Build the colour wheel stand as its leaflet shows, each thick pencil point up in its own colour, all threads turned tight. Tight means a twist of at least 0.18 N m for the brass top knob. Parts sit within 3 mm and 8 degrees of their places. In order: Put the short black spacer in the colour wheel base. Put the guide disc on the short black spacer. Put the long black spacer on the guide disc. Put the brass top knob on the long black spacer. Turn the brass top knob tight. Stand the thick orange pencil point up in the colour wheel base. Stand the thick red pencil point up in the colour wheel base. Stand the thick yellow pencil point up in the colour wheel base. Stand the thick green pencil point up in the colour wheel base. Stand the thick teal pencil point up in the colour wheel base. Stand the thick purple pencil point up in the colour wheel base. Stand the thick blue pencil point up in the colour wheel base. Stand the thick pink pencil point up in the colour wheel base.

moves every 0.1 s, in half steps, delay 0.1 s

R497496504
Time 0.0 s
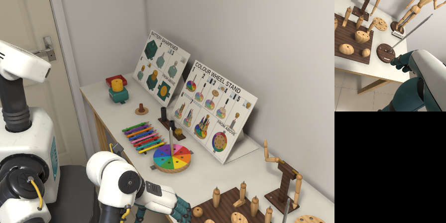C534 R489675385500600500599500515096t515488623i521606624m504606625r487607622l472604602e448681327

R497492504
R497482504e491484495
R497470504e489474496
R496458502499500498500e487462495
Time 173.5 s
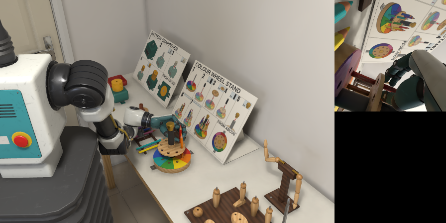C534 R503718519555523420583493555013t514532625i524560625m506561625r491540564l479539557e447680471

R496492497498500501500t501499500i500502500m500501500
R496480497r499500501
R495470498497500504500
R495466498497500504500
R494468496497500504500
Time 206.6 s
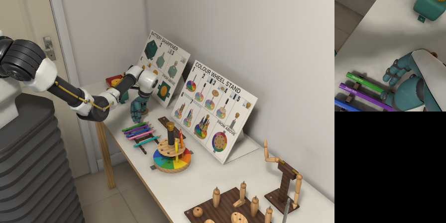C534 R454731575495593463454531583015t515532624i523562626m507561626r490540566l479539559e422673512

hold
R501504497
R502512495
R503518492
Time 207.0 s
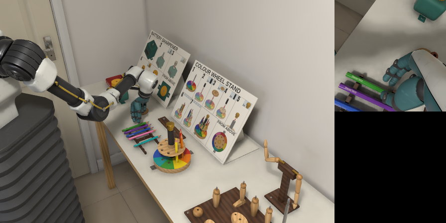C534 R454732575495593463454531583015t515532624i523562626m507561626r490540566l479539559e422673512

R503518492
R501516493499500498500
R500510496
R498504496
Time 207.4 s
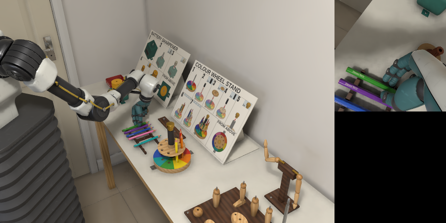C534 R455736574495593463454531583015t515532624i523562626m507561626r490540566l479539559e423673512

Rm500501500
Rt500505500i500495500m500495500
hold
Ri500494500m500495500
Rt501500500i500494500
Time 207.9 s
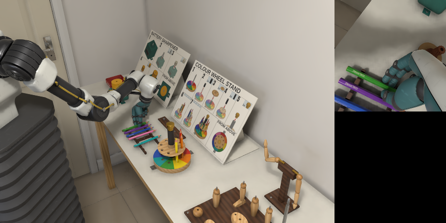C534 R455737573495593463454531583008t515535624i524559626m507558625r490540566l479539559e423673512

Rt500501500i500497500m500499500
Rt500503499i500499499m500499499r500500499
Rr500501498l500500499
hold
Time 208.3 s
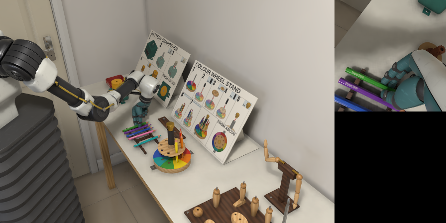C534 R455737573495593463454531583007t515534625i524556626m507556625r490540566l479539559e423673512

Rl500500498
hold
hold
R497482499
R499468494501502497500
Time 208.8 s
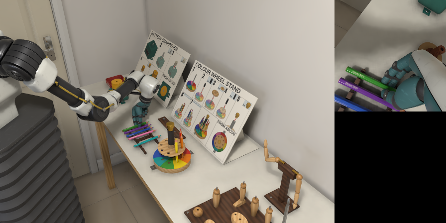C534 R455737573495593463454531583007t515535624i524557625m507557625r490541564l478539557e422673512

R504458476504504489500
R508454456507508481500
R513446438511510472500
R514442427513512467500
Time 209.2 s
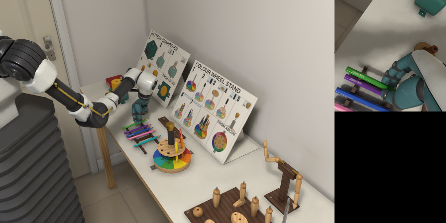C534 R456730570501594465459532585007t515535624i524557625m507557625r490541564l478539557e422677503

R515444422512512465500
R518448422514512464500
R517452425513510463500
R516456428513510463500
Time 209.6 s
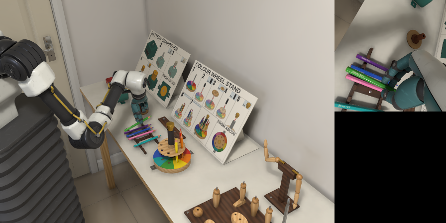C534 R461719555521594473474532591007t515535624i524557625m507557625r490541564l478539557e421683480

R517456430513510463500
R519460433515508462500
R520462435515508462500
R519466438515506462500
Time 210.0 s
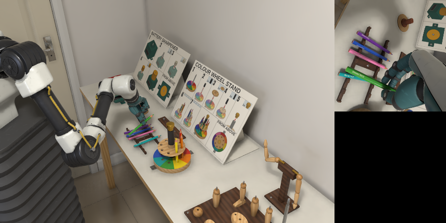C534 R465711541543588481488527595007t515535624i524557625m507557625r490541564l478539557e421681458

R518468440513506463500
R520470444512504461500
R519474447514504460500
R520476448514502460500
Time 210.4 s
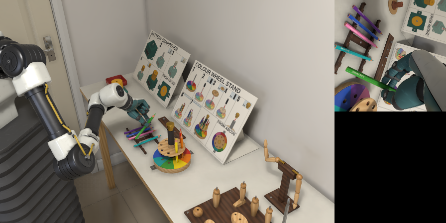C534 R470704528564576487498519598007t515535624i524557625m507557625r490541564l478539557e422672436

R519480451514500460500
R522482454514498460500t501503499r500500499
R521488456514498460500
R521492461512496461500
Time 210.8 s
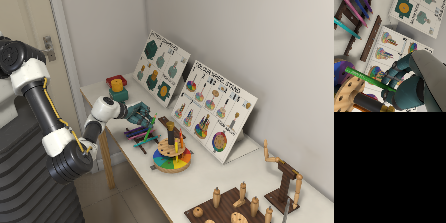C534 R475699518582557493502509600007t515535624i524557625m507557625r490541564l478539557e428656420

R519496462511496459500
R520498464511494459500
R521502465512494461500
R521506465512492461500
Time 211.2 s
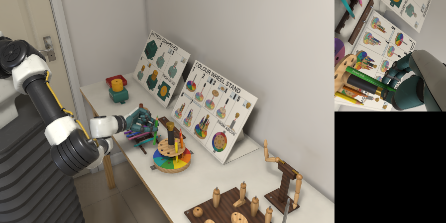C534 R480697510594533500500499600007t515535624i524557625m507557625r490541563l478539557e434644416

R517510472510492466500
R514514478507492472500
R510518484503494479500
R506518490502496486500
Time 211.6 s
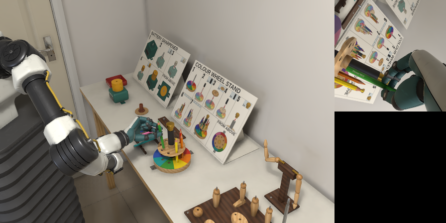C534 R484698504599510507493493600007t515535624i524557625m507557625r490541563l478539557e433644415

R503512496501498493500
hold
hold
hold
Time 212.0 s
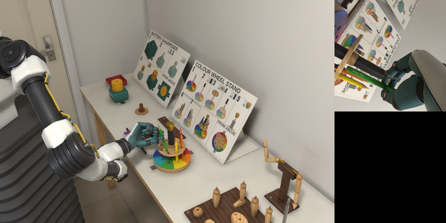C534 R485701502600503509491492599007t515535624i524557625m507557625r490541563l478539557e431647415

hold
hold
R500498504
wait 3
R505500497500502500500
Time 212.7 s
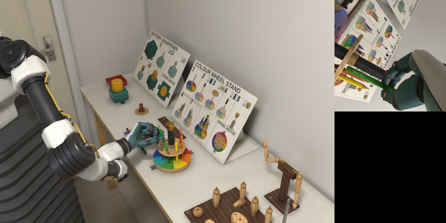C534 R485701503600503509491492599007t515535624i524557625m507557625r490541563l478539557e431647416

R510504493
R509506496502502499500
R503504501
R496502502
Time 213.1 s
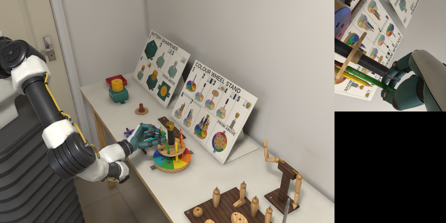C534 R486702501600503508492491599007t515535624i524557625m507557625r490541563l478539557e431647416

R494500501
R494498501
R496498500
R496498500
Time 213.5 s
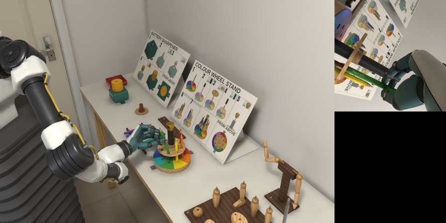C534 R486703501600503508492491599007t515535624i524557625m507557625r490541563l478539557e430648416

R496500500
R499500503498500501500
R504502505495500504500
R511500510493500512500
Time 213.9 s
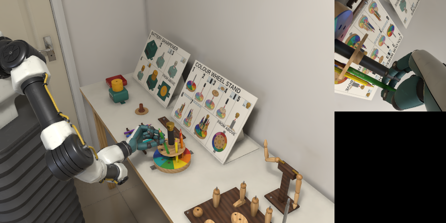C534 R486703501600503508492492599007t515535624i524557626m507557625r490541563l478539557e429648416

R514498511491500518500
R515500513492500520500
R514502511492500520500
R511502508492500515500
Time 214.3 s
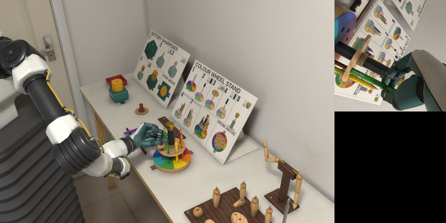C534 R489704502599515508493497600007t515535624i524557626m507557625r490541563l478539557e435644416

R505504506494500510500
R502510504496500506500
R499518503
R499524503
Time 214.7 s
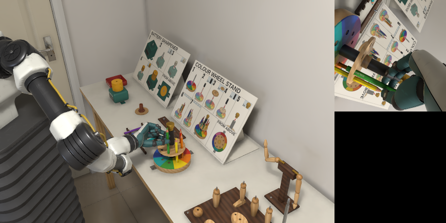C534 R490706503597522507493500600007t515535624i524557626m507557625r490541563l478539557e438641417

R499528503
R499524503
R499520503
R499512503
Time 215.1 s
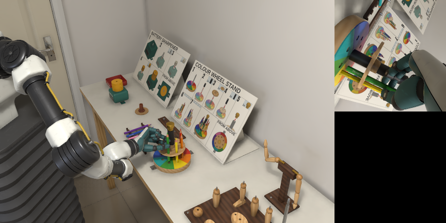C534 R490712503597522507493500600007t515535624i524557626m507557625r490541563l478539557e433647417

R499508503
hold
hold
hold
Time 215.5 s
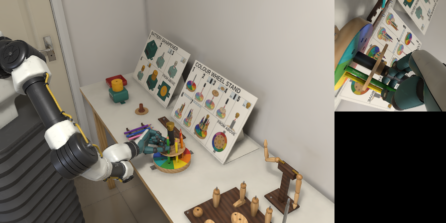C534 R490714503597522507493500600007t515535624i524557626m507557625r490541563l478539557e432649418

hold
R498500501499500503500
R498502501
R498504501
R499506503
R499506503
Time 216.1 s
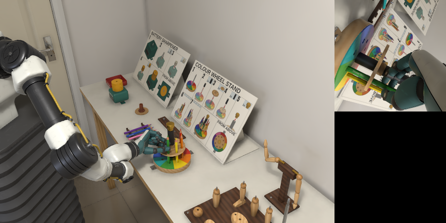C534 R490715503597524507493500600007t515535624i524557626m507557625r490541563l478539557e432649418

R499500503
R499494503
R499492503
hold
